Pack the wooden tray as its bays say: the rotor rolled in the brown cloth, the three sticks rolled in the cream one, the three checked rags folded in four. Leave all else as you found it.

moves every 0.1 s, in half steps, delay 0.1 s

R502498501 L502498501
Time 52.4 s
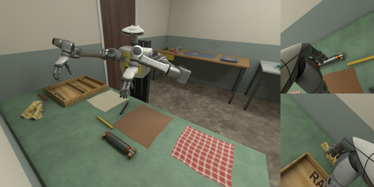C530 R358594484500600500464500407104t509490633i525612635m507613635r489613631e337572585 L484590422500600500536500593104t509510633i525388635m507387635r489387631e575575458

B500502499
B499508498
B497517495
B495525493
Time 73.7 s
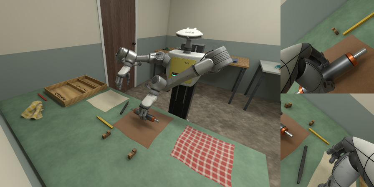C530 R474607473500600500440500420072t512512634i524612635m506588635r489589631e458579572 L513631416498600498560503580028t515469634i525426635m506425635r489424631e606537419

R524514498m500496500r500496500 L520502526t500470489e497502500
R524514498t501503500r500498500 L519506522t500470489e496506499
R524514498t500503500m500496500r500497500 L517510518t499470489e497510498
R526514500t500503500 L515512514t499470489e494514498
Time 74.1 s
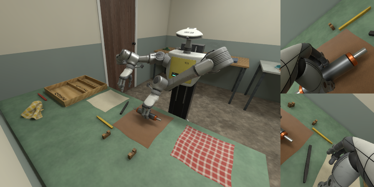C530 R478611472500600500440500420065t513516634i524612635m506584635r489584631e458581570 L517634421500600500560500580028t515469634i525426635m506425635r489424631e607538419

R526514500t500503500m500497500r500496500 L511512511t499470489e493514500
R524514501 L505506506t499470489e493512500
R524514501t500502500m500497500r500496500 L503502502t499470489e493510500
R524514501t500502500 L503498500t499470489e494508501
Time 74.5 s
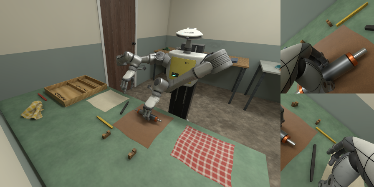C530 R483614472500600500440500420060t513520634i524612635m506580635r489581631e458584568 L518639423500600500560500580028t515469634i525426635m506425635r489424631e606540418

R522510501t500502500 L504496501t499470489e493506502
R512504501t500502500 Lt499470489e496504502
Rt500502500 Lt499470489
Rt500501500i500499501m500499500r500512500 Lt499470489
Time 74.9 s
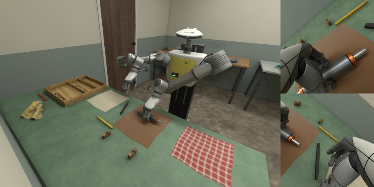C530 R486617472500600500440500420057t514522634i524612635m506578635r489578631e459585566 L518640423500600500560500580028t515469634i525426635m506425635r489424631e606541418

Rt500511498i500493502m500496499 Lt499470489
Rt500501500i500499500m501500500r500497500 Lt499470489
Ri500497499m500501500r500495500 Lt499470489
R506494502t499496501i500495499r500495500 L501488498t499470489
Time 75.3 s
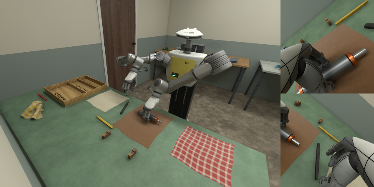C530 R486617472500600500440500420047t515528633i524607636m506576635r489586632e459585566 L518640423500600500560500580028t515469634i525426635m506425635r489424631e606542418

Ri500492499r500496500 L500488497t498470489
Ri501491500 Lt498470489
Ri501490500 Lt498470489
Ri500490500 Lt498470489
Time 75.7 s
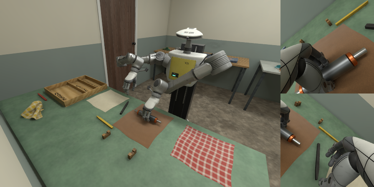C530 R487617472500600500440500420048t514524634i525599635m506577635r489579632e459585566 L518640423500600500560500580028t515469634i525426635m506425635r489424631e606542418

Ri500490500 Lt498470489
Ri500490500 Lt498470489
Ri500489500 Lt498470489
Rt501509499i499497500m500498500 Lt498470489
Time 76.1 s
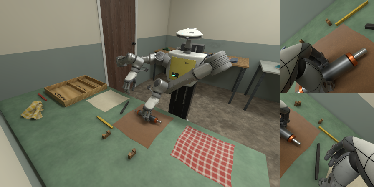C530 R487617472500600500440500420041t514524634i525585635m506577635r489578632e459585566 L518640423500600500560500580028t515469634i525426635m506425635r489424631e606542418

Rt500500499i499500500m501500500 L502490501t498470489
Rt500498500i500498500m500501500 Lt498470489
Ri501496500 L503492502t498470489
L504492501t498470489
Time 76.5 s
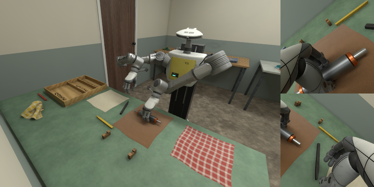C530 R487617472500600500440500420037t515526634i524581635m507577635r489578632e459585566 L518640423500600500560500580028t515469634i525426635m506425635r489424631e606542418

Ri500499500 L504492501t498470489
Lt498470488
Lt497470488
Lt497470489
Lt497470489
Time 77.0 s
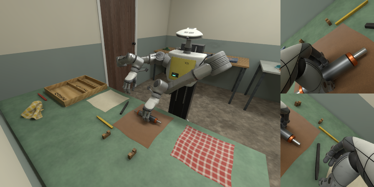C530 R487617472500600500440500420037t514524634i525578635m506578635r489578632e459585566 L518641423500600500560500580028t515469634i525426635m506425635r489424631e606542418

L503498502t498485495i499507498m500504498r500503499
Lt500500499i500501500m500501500r500501500
Lt500501500i500499500m500499500r500499500
hold
Lt500499500i500499500m500499500r500498500
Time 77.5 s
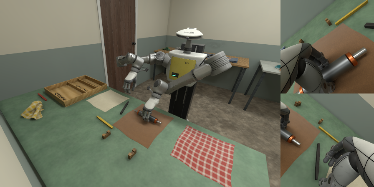C530 R487617472500600500440500420037t514524634i525578635m506578635r489578632e459585566 L518641423499600500560500580032t515472634i525425635m506424635r488423632e606543417

L503498500t500499500i500499500m500499500
Lt500503500i500495500m500495500r500495500
Lt499509499i500492500m500492500r500492500
Lt498510499m500493500
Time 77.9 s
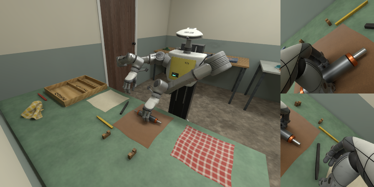C530 R487617472500600500440500420037t514524634i525578635m506578635r489578632e459585566 L518641423499600500560500580036t515474634i525422636m506422635r488420632e605543418

Lt499506500i500498500m500497500r500497500
Lm500501500r500501500
Lm500501500
hold
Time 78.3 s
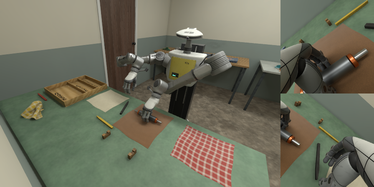C530 R487617472500600500440500420037t514524634i525578635m506578635r489578632e459585566 L518641423500600500560500580051t513483634i525416636m507416636r488414632e605543418

hold
hold
L503486500
L503476500e500480507
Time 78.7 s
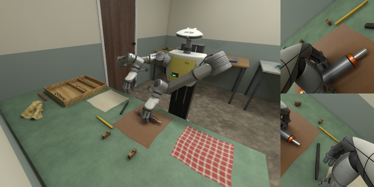C530 R487617472500600500440500420037t514524634i525578635m506578635r489578632e459585566 L518641423500600500560500580050t513483634i525416636m507416636r488415632e605543418

L503470502e502476507
L503470502
L503470500
L503470500
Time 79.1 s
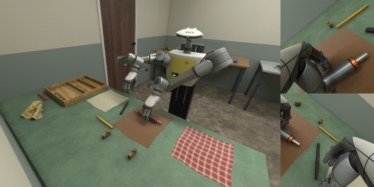C530 R487617472500600500440500420037t514524634i525578635m506578635r489578632e459585566 L518636423500600500560500580050t513482634i525416636m507416636r488415632e607538419

L506470499500504500500
L511470499500508500500
L531470496500510500500
L552470492500512500500e551474489
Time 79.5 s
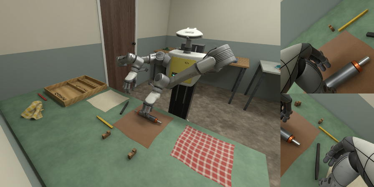C530 R487617472500600500440500420037t514524634i525578635m506578635r489578632e459585566 L519630423500600500562500578050t513482634i525416636m507416636r488415632e610534419

L571470487500514500500
L577472486501514498500
L552482492501510498500
L520492497
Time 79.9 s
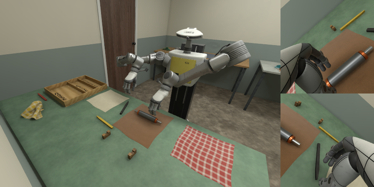C530 R487617472500600500440500420037t514524634i525578635m506578635r489578632e459585566 L531624420500600500569500572050t513482634i525416636m507416636r488415632e625529415

hold
hold
hold
hold
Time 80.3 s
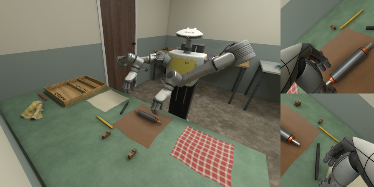C530 R487617472500600500440500420037t514524634i525578635m506578635r489578632e459585566 L533623420500600500571500571050t513482634i525416636m507416636r488415632e627528415

R531508483500496500500r500501500 L524502506t500498500i500502500m500501500r500502500
R556518467499494502500 L540508511499500502500t500493499i500504499m500502499r500503500
R565524459499492502500 L547514511t500499500i500501500m500501500
R561522461499490502500t500499500i500501500 L541514512499500502500t500495500i500503500m500502500r500502500e522510491
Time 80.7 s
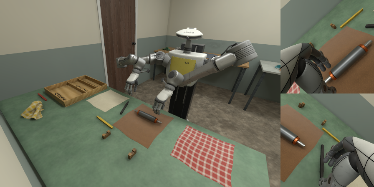C530 R492619469500600499442500419037t514524634i525578635m506578635r489578632e459587560 L537624421500600500570501571046t514480634i525418635m506417635r488417632e630529414

R553524468499492502500 L536514512t500500501i500501500m500501500e519510492
R546524473499492502500 L531514512t500497500i500502500r500502500e517512491
R541526476497492500500 L528516509500500500500t500492498i500505499m500503499e513516490
R536526477497492500500m500501500 L524518508499500502500t500500499i500501500m500501500e509518492
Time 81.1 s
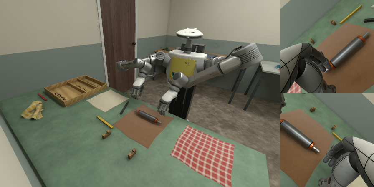C530 R503624461499600499447499415039t514523634i525578635m506578635r489579632e462592548 L545627423499600499571502571042t514477634i525421635m506419635r489419632e635531412

R529526482499492502500 L518520509t500502500m500502500
R524526486 L514520508m500501501
R520528487 L511522506
R519530489 L509526505
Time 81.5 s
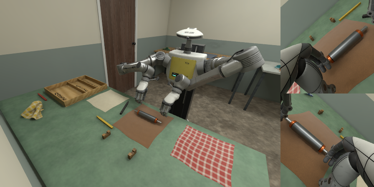C530 R509630457498600498451497413039t514523634i525579635m506579635r489579632e464597543 L549631425498600498570503571039t514476634i525422635m506421635r489420632e637535410

R513528493 L506526505
R511526496 L505524504
R507520498 L503518502
R504516501 L502516501
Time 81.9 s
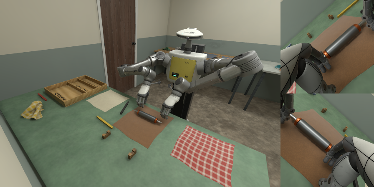C530 R512637455498600498451497413039t514523634i525579635m506579635r489579632e465601540 L550637425498600498570502571039t514477634i525422635m506421636r489420632e636540408

R502512501e504518505 L502512501
R502510501 L502510501
hold
R502500501
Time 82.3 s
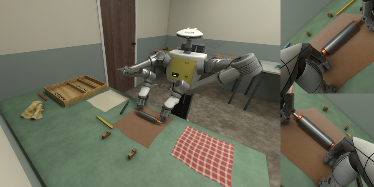C530 R513640455498600498451497413039t514523634i525579635m506579635r489579632e466604541 L550640425498600498570502571039t514477634i525422635m506421636r489420632e636543408

hold
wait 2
L502500501
R499500502 L500500503
L499500502
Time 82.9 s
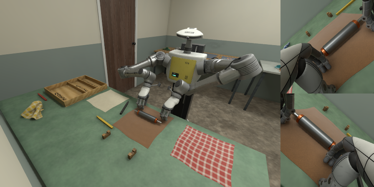C530 R513640455498600498451497413039t514523634i525579635m506579635r489579632e466604541 L550641425498600498570502571039t514477634i525422635m506421636r489420632e636543408

hold
L502498501
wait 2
R502500501 L502500501
R502502501 L502502501
